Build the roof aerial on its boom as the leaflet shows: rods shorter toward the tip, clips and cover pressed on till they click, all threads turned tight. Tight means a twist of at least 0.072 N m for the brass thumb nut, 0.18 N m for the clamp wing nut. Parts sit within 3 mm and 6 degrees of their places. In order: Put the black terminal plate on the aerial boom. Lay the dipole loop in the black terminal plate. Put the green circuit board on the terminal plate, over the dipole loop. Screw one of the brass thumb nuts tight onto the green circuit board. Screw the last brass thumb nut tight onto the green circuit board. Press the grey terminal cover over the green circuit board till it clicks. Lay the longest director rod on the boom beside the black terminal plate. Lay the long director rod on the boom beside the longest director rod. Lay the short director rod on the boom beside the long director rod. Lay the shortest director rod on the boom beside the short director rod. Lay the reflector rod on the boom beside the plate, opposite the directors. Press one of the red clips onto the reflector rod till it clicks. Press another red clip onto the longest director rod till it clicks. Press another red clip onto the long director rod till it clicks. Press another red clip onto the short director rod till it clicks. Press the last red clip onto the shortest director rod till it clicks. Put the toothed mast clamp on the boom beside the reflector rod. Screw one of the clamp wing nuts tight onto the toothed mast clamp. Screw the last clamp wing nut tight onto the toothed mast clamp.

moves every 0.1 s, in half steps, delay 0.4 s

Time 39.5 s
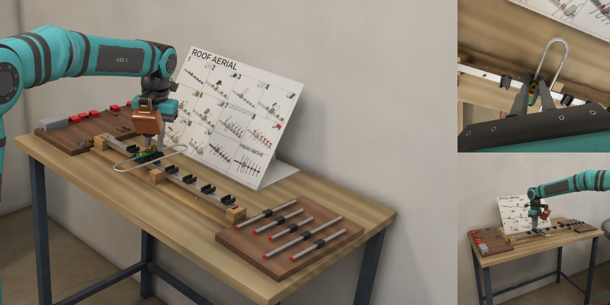C525 R460657603500600500599500488023

R499496497500376500500
R499498499500376500500
R499498498502376499500
R498498496502376499500
R497496497502376500500
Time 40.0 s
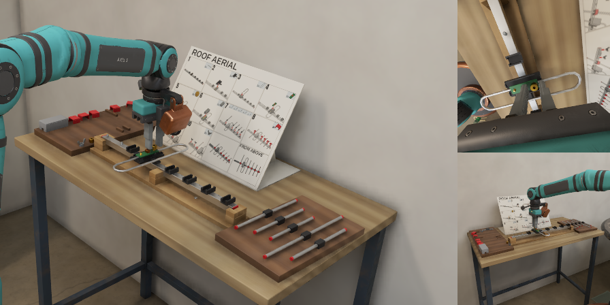C525 R460657603499600500566501575023

R498496498500376500500
R498496498500376500500
R499498497500376500500
R499498497500376500500
R499498499500376500500
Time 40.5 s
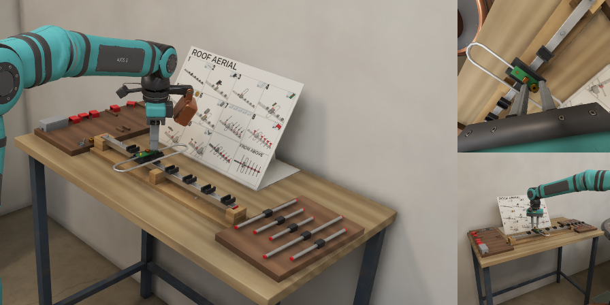C525 R460657603500600500474500597023

R499496498500376500500
R499496498501376502500
R500496498500376502500
R500498498500376500500
R498498498500376500500
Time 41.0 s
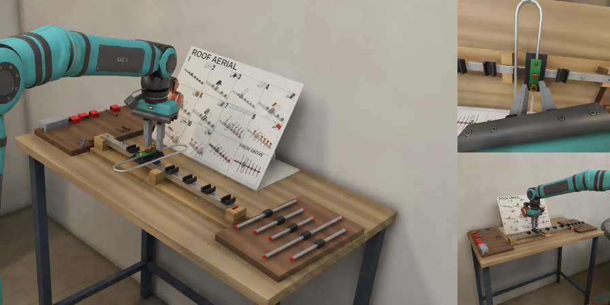C525 R460657603500600499405501532023

R497498497500376500500
R498496499500376500500
R499496499500376500500
R499496498500376500500
R499498498500376500500
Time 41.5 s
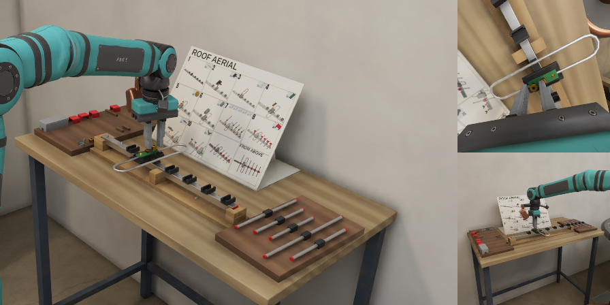C525 R460657603500600500421500438023

R500498498500376500500
R498498498500376500500
R498498498500376500500
R499496497500384500500
R498496499500420500500
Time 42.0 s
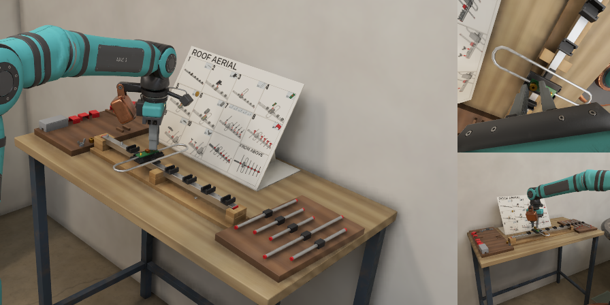C525 R460657603501600500508500400023

hold
R499498498500490500500
R499498498500498500484
hold
hold
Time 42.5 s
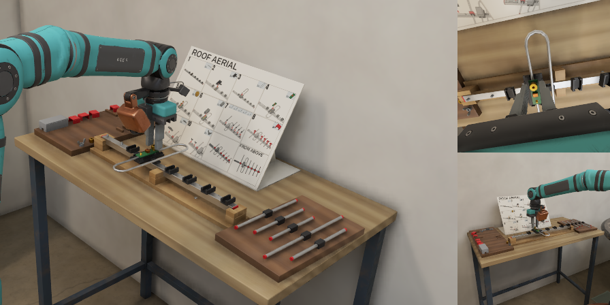C525 R460657603500600501579500439023

hold
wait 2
R498496497500544500500
R498496497500588500500
R497496497500618500500
R500498497500624500500
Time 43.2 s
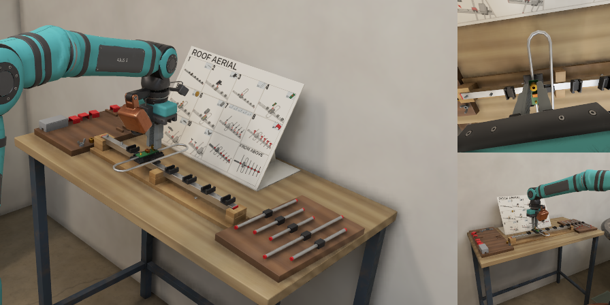C525 R460657603500600501580500440015

R499498497500624500500
R499498498500624500500
R498496498500624500500
R498496498500624500500
R499496498500624500500
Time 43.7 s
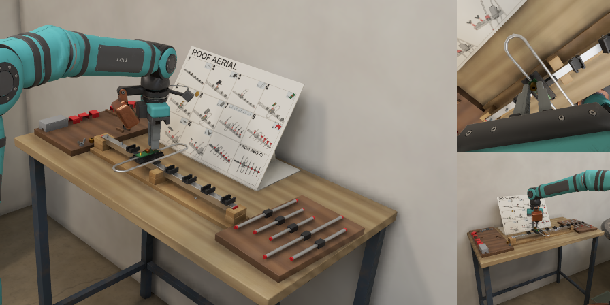C525 R460657603500600500529500404015

R498496496500624500500
R497496497500624500500
R497496497500624500500
R499496497500624500500
R499496498500624500500
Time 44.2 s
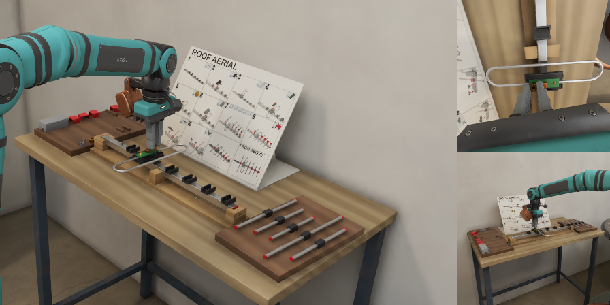C525 R460657603500600500437500423015

R498496498500624500500
R498496498500624500500
R497496497500624500500
R496496497500624500500
R497496497500624500500
